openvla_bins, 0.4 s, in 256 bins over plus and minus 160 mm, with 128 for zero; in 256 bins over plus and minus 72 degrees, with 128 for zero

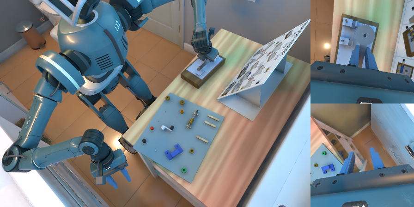R -119 274 713, 33 77 54, -89 45 -10, 41. L 277 -231 1037, 40 18 90, 71 56 -43, 16. Base. Camera 894, -12 -50 -86

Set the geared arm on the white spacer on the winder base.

128 128 128 128 128 128 94 130 129 131 128 128 128 1 128 128 128
